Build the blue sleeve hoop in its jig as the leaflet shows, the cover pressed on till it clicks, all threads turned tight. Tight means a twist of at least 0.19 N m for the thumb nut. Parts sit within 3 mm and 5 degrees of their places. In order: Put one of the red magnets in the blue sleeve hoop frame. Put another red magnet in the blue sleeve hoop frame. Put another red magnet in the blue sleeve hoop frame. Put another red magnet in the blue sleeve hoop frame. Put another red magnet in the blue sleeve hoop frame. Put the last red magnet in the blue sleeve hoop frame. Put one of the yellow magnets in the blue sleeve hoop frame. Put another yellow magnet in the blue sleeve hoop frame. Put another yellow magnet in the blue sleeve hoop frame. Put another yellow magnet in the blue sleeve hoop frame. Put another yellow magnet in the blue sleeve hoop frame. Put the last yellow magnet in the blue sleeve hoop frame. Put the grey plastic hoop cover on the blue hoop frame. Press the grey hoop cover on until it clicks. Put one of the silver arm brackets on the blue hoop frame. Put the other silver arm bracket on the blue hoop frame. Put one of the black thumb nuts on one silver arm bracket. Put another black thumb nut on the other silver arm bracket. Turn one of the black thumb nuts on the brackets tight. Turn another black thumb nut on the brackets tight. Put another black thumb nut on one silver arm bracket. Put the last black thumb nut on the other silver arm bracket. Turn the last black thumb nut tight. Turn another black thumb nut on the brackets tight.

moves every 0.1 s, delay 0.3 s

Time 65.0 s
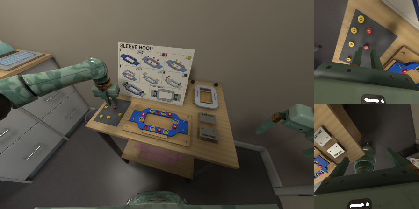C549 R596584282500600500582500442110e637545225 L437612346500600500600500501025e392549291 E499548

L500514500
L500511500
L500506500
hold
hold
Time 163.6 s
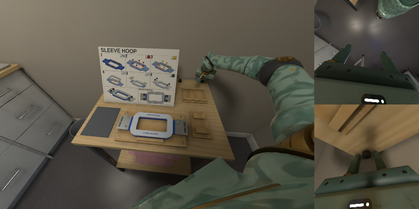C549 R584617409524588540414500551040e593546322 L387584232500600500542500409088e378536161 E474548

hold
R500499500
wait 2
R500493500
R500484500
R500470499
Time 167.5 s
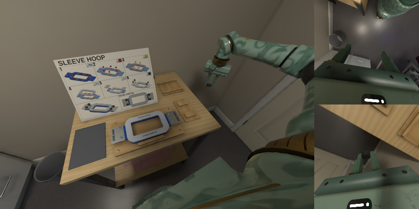C549 R576598373500600501414500551022e610538310 L387584232500600500542500409088e378536161 E474548

B499506491
B497512482
B495522467
R499498498500500500500 B493531453
B492539442
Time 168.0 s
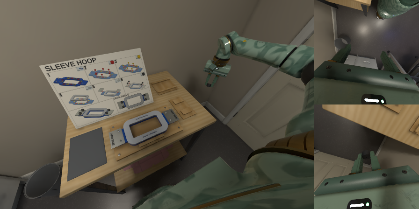C549 R576598373500600500414500551022e610538309 L387584232500600500542500409088e378536161 E474548

B492544433
B491548427
B491549426
R499499500 B491548428
B492546432
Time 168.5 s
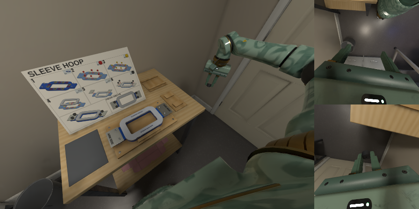C549 R576598373500600500414500551022e609538310 L387584232500600500542500409088e378536161 E474548

B492541440
B493533451
B495524463
B497514477
hold
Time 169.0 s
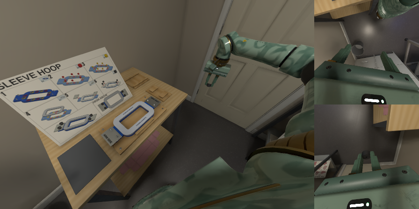C549 R576598373500600500414500551022e610538310 L387584232500600500542500409088e379536161 E474548

hold
hold
hold
hold
E504500
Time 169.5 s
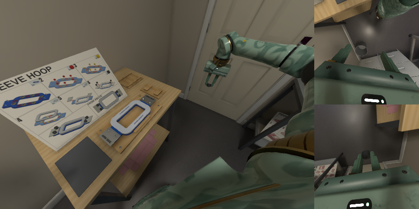C549 R576598373500600500414500551022e610538310 L387584232500600500542500409088e378536161 E474548

E524500
E554500
E585500
E601500
E596500
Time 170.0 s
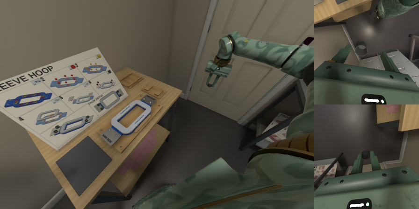C549 R579598371500600500415500553022e611538307 L387584235500600500540500408088e377536164 E476548

E571500
hold
hold
hold
hold
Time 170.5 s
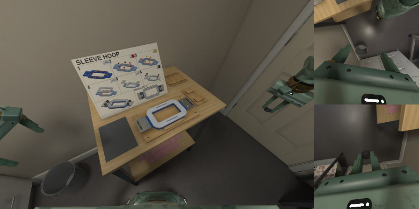C549 R630598326500600500444500583022e633538254 L399584280500600500499500400088e360536219 E500548

hold
hold
L500500500500499500460
L500501504500494501460
L499501509500487503460
L498503516499475506483
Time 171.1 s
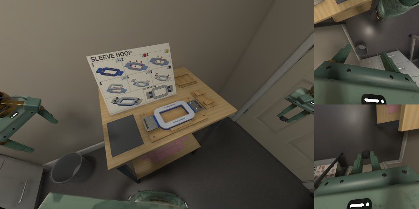C549 R638598313500600500452500588022e634538242 L404584289500600500490500401088e360536232 E505548

L497504522499465508500
L497505526498459509500
L498505526496457509500
L499505525495456508500
L499504525494456507500
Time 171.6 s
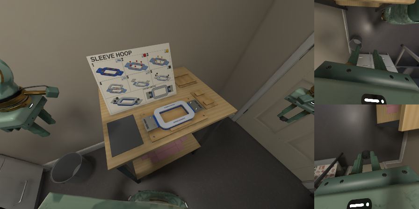C549 R638598313500600500452500588022e634538242 L403585297491600497531500405038e360537243 E505548

L499504525493457506500
L500504525492457505500e514498533
L502504525491456504500e513492528
L502504525491456503500
L503504525491457501500
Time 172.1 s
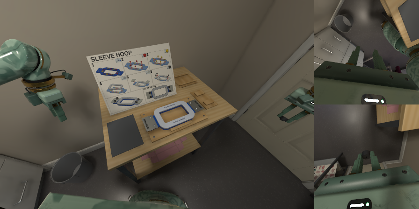C549 R638598313500600500452500588022e635538242 L402588310489596475590499456038e366543264 E505548

L504504526491457499500
L505504528492456497500
L505504529493457496500
L504504525494464495500e507512509
L503503521496470495500e504518504
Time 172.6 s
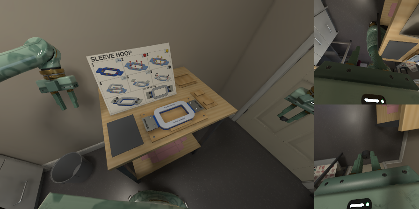C549 R638598313500600500452500588022e634538242 L404590324515590458594500534038e373540278 E505548

L503503518497472495500e501514501
L503503522497468494500
L503503529497462492500
L503504533497458491500
L502504535498456491500
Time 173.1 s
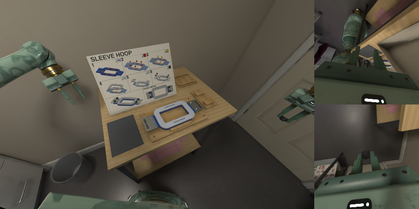C549 R638598313500600500452500588022e635538242 L406592337546583468556500583038e377545282 E505548

L501503536500456490500
L500503536503457490500
L498503537504456491500
L496503537505456491500
L495505540506457492500
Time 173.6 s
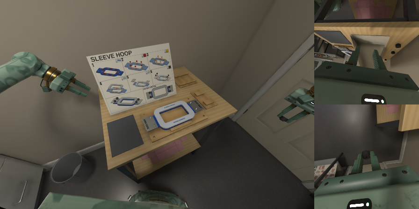C549 R638598313500600500452500588022e634538242 L407595355568572511483501599038e374549278 E505548

L493508544507461494500
L493509541506472496500
L494510534504485498500
L495509522
L498505511
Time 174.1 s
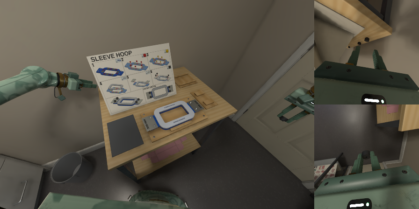C549 R638598314500600500452500588022e634538242 L404598377549561562421501562038e370551271 E505548

L499502503
hold
hold
L506500503500501500500
L513499507500504500500e507499510
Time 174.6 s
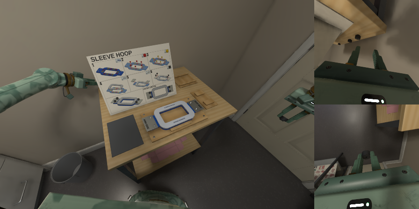C549 R638598313500600500452500588022e634538242 L403601385545559567417501555038e374555277 E505548

L525499512500508500500
L533501517500510500500
L534509517501509500500
L529518515501508500500
L518524509
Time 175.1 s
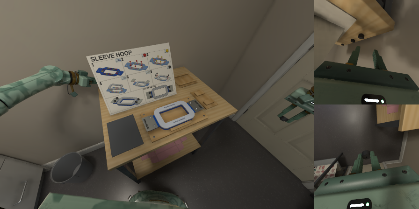C549 R638598313500600500452500588022e635538242 L410601389550559564421501562038e378555281 E505548

L508522504
L502515500
L501507500
L500502500
hold
